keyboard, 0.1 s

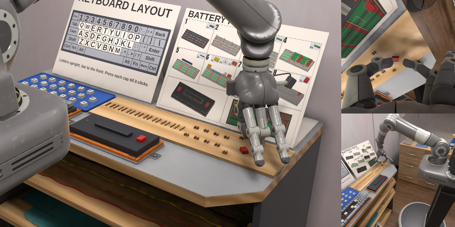R 199 546 992, 2 100 -6, 22 -6 -97, 23, tips 0 -24 158, 30 122 159, 0 22 160, -30 125 157. Base. Camera 589, 1 43 90, 100 -2 0

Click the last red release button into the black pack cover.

> a5 w1
